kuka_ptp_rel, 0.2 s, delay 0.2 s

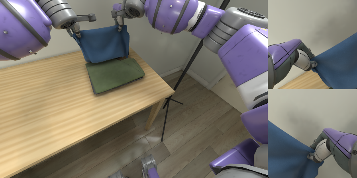R joints 126 41 -81 87 42 -52 54, 742 -160 203, 48 4 -88, 87 9 48, 3, tips 16 30 124, 22 48 125, 7 48 126, -12 47 122. L joints 127 23 -84 87 30 -75 74, 722 45 202, 48 5 -88, -87 -9 -48, 0, tips 19 -40 123, 22 -57 127, 5 -53 126, -13 -49 122. Torso joints 301. Base. Head -22 52. Camera 189 -28 375, 57 -23 -79, -37 -93 0

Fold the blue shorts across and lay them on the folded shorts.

R: PTP_REL {A1 -1.23, A2 1.79, A3 0.16, A4 3.61, A5 -2.42, A6 -0.81, A7 1.99}
R: GRIP(0.0)
L: PTP_REL {A1 -0.87, A2 0.89, A3 -0.11, A4 3.33, A5 -1.01, A6 -1.90, A7 1.48}
L: GRIP(0.0)
